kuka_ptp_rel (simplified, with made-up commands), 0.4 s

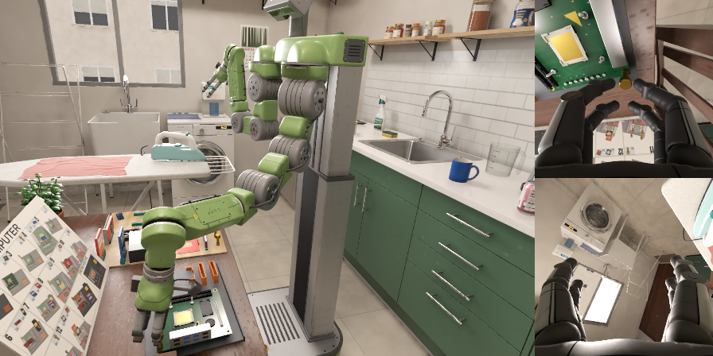R joints 72 -1 78 93 107 163 -13, 221 -631 1255, 24 -75 -62, 74 56 -39, 126, tips 18 -74 147, 18 74 147, -18 74 147, -18 -74 147. L joints 39 18 37 44 45 -113 -103, 528 514 823, 17 -4 -98, 21 98 0, 24, tips 19 20 147, 18 -20 147, -18 -14 145, -18 14 145. Torso joints 701. Base. Camera 461 1096 1381, -28 -90 -34, -96 28 4

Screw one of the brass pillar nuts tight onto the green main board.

R: PTP_REL {A1 -0.04, A2 -0.05, A3 0.07, A4 -0.01, A5 -0.05, A6 0.01, A7 -0.01}
L: PTP_REL {A1 -2.62, A2 -3.10, A3 5.17, A4 -2.71, A5 -11.05, A6 4.49, A7 49.26}
L: GRIP(23.3)
L: SET_thumb({thumb_x 0.0, thumb_y -1.1, thumb_z -0.7})
L: SET_middle({middle_x 0.0, middle_y -1.6, middle_z 0.6})
L: SET_ring({ring_x 0.0, ring_y 0.9, ring_z 0.4})
